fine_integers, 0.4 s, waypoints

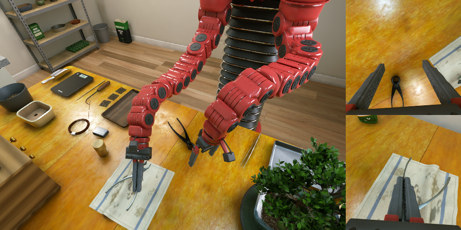R 890 -94 62, 68 31 -67, 41 -91 0, 3. L 693 51 86, 3 -19 -98, 88 -46 11, 80. Camera 1034 184 679, -57 -41 -71, -52 85 -7
89023,-9383,6245,-26600,-5708,-11890,313,69300,5071,8553,25378,15213,-1152,8000

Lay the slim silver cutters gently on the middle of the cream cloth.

89057,-9344,5684,-26604,-5717,-11891,39,69286,5099,7979,25374,15214,-1151,8000
